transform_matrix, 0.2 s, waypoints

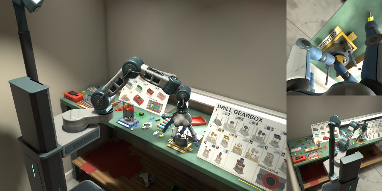R 359 -516 62, 0 0 -100, 100 2 0, 5, tips 0 -12 128, 102 0 153, 0 12 127, -102 0 153. Base. Camera -602 -1014 791, 72 56 -41, 62 -78 1
matrix: -0.016 1.000 0.000 0.359 1.000 0.016 -0.002 -0.516 -0.002 0.000 -1.000 0.062; gripper: 0.005; thumb: 0.000 -0.012 0.128; index: 0.102 0.000 0.153; middle: 0.000 0.012 0.127; ring: -0.102 0.000 0.153
base: 0.000 0.000 0.000

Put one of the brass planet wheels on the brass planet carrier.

gripper: 0.002; thumb: 0.000 -0.010 0.126; index: 0.102 0.000 0.154; middle: 0.000 0.011 0.126; ring: -0.103 0.000 0.153
